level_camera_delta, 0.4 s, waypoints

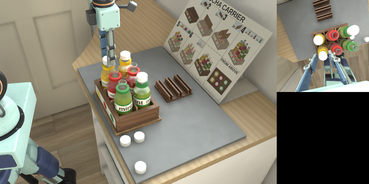R -97 537 752, 0 100 0, 43 0 -90, 43. Base. Camera 738, 0 68 73, 100 0 0

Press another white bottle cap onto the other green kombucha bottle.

R500490500500500500499 B500500500
